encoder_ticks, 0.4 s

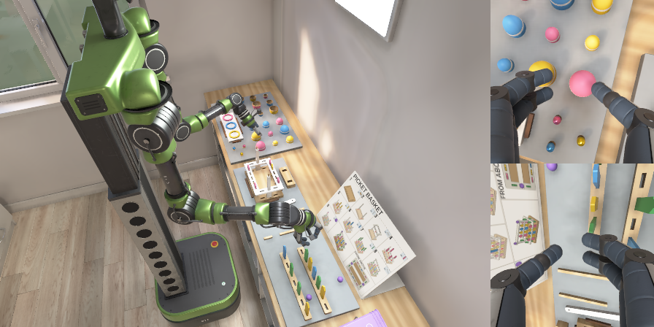R joints 24 -5 103 26 -49 140, 527 -376 947, 25 -9 -96, -96 -11 -24, 22, tips 0 -20 145, 12 19 147, -12 19 147. L joints 27 0 92 40 -82 57, 530 367 904, 45 18 -87, 16 -98 -12, 43, tips 0 31 145, 12 -30 146, -12 -29 146. Torso joints 769. Base. Camera 178 -983 2070, 13 69 -71, 96 -26 -7
2320,1994,3218,2342,1492,3639,22,0,-20,145,12,19,147,-12,19,147,2358,2045,3096,2506,1121,2701,43,0,31,145,12,-30,146,-12,-29,146,769,0,0,2048

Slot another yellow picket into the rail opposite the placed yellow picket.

2334,2137,2999,2170,1368,3760,22,0,-20,145,12,19,147,-12,18,147,2359,2044,3098,2507,1120,2701,44,0,31,145,12,-30,146,-12,-29,146,769,0,0,2048
